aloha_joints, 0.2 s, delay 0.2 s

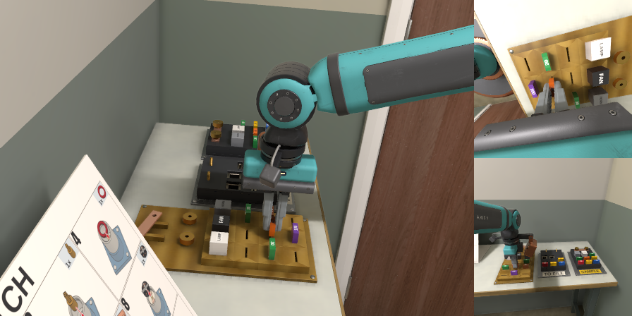R joints 29 -14 125 0 69 79, 433 -206 50, 0 0 -100, 95 -31 0, 8. Camera 710 424 521, -27 -84 -46, -96 27 7
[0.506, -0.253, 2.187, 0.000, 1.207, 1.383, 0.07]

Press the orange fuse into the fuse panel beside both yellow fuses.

[0.630, -0.228, 2.084, 0.000, 1.285, 1.259, 0.00]
